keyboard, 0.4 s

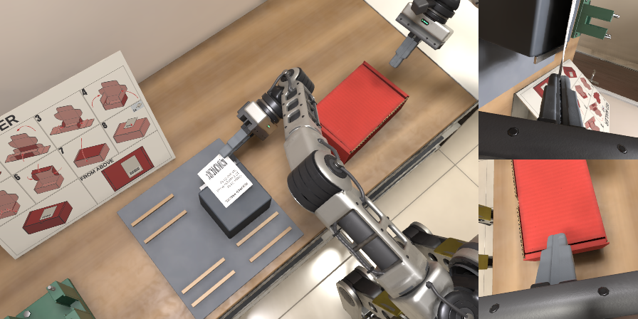R 369 918 630, -46 77 -44, -69 0 72, 0. L -21 950 415, -72 37 -59, -29 -93 -23, 0. Camera 1059, 1 92 39, 100 -1 0

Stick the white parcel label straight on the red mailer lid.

L> d4 r46 w8 e2
